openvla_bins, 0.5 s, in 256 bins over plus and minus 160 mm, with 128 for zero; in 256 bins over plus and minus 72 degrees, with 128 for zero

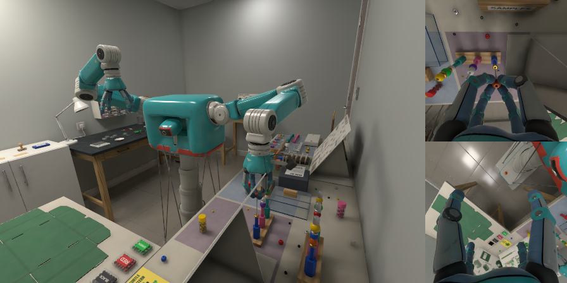R -400 -140 853, 5 95 30, 85 12 -52, 126, tips 0 -73 123, 72 0 123, 0 72 123, -72 0 123. L 132 153 589, 2 97 25, 24 24 -94, 11, tips 0 12 123, 12 0 123, 0 -12 123, -13 0 123. Base. Camera 496, -5 -95 -29

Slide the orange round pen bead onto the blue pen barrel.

128 128 128 128 128 128 255 128 128 128 128 128 128 128 128 128 128 128 128 129 150 135 128 128 128 0 128 128 128 128 128 128 128 128 128 128 128 128 128 128 128
